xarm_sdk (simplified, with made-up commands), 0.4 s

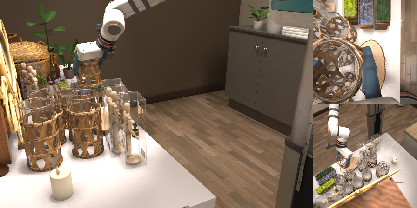R 310 -673 1007, 16 -58 -80, -97 -26 0, 84. Camera 616 396 1290, -43 -83 -37, -89 46 -1
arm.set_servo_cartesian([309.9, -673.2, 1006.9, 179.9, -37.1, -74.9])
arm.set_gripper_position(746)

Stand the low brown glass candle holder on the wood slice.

arm.set_servo_cartesian([277.5, -655.9, 921.7, 180.1, -37.0, -75.2])
arm.set_gripper_position(663)
